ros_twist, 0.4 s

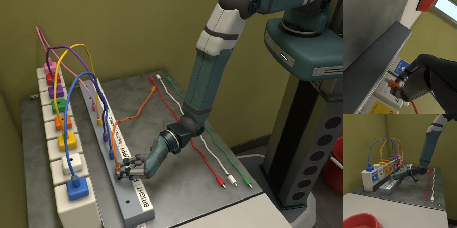R 679 314 90, 97 -14 -22, 14 99 1, 3, tips 15 33 124, 16 58 125, 6 45 63. Base. Camera 636 862 726, -13 -76 -64, -99 16 1

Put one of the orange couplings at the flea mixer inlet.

twist: {linear: {x: 0.001, y: 0.002, z: -0.021}, angular: {x: 0.00, y: 0.00, z: 0.01}}
gripper: {position: 0.000}
thumb: {thumb_x: 0.000, thumb_y: 0.000, thumb_z: 0.000}
index: {index_x: 0.000, index_y: 0.000, index_z: 0.000}
middle: {middle_x: 0.000, middle_y: 0.000, middle_z: 0.000}
cmd_vel: {linear: {x: 0.000, y: 0.000}, angular: {z: 0.000}}
